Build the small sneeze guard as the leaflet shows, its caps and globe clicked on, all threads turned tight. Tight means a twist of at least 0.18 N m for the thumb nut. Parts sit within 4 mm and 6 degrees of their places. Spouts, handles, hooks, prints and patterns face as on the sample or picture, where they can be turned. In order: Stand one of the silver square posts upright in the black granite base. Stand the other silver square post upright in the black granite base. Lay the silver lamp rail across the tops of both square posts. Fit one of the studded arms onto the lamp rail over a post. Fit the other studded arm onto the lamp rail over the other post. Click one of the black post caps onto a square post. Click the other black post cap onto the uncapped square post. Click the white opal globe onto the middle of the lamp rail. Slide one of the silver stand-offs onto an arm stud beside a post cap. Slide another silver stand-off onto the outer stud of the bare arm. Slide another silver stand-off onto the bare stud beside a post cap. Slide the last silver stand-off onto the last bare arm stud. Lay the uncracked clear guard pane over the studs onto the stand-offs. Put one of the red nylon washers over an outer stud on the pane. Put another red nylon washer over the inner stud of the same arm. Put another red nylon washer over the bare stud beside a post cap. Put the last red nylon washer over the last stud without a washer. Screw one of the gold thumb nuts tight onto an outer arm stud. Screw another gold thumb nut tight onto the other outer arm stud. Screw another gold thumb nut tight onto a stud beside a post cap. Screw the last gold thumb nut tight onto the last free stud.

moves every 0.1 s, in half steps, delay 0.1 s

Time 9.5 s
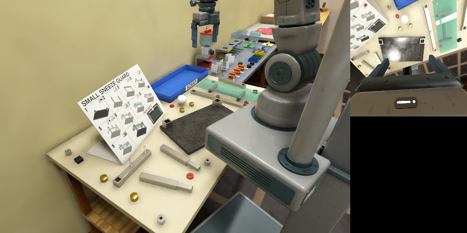C535 R530571483501600499578500563110e565471414

hold
hold
hold
hold
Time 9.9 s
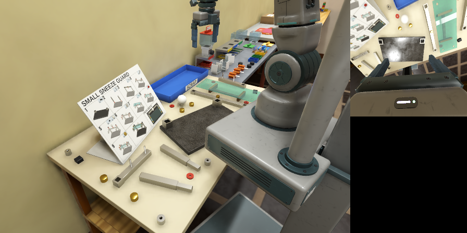C535 R530571483501600499578500563110e565471414

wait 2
R492510486499510502460
R481524471498522506460
R469538452499536508460
R460548442498544510470
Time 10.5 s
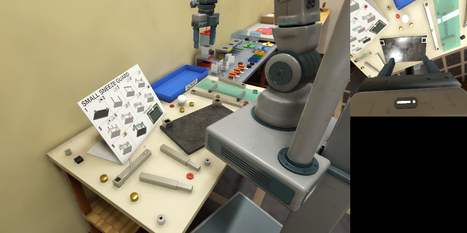C535 R529574480499600499582502557070e565471413

R455554433498550512500
R453556433496550511500
R454554431496550511500
R456554431498552512500
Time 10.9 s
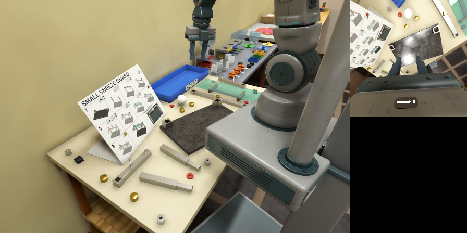C535 R519586466491600499597509523040e563470410

R455554433498552512500
R455554433497552514500
R453554433495550513500
R456554430495550513500
